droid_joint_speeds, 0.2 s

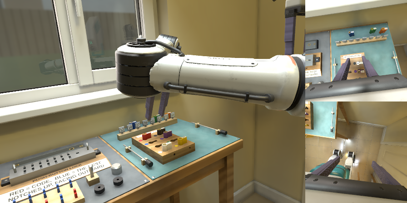R joints 143 47 -94 107 -43 111 -112, 303 -205 1145, 0 0 -100, 0 -100 0, 128. L joints 102 45 -89 95 -99 84 -129, 583 233 959, 39 0 -92, 2 -100 1, 48. Torso joints 280. Base. Camera -37 627 1174, 83 -52 -22, -55 -83 -9

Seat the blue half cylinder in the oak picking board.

[0.00, 0.00, 0.00, 0.00, 0.00, 0.00, 0.00, 0.00, -0.18, -0.35, -0.03, -0.84, -0.24, -0.39, -0.43, 0.63, -0.001, 0.000, 0.000, 0.00]
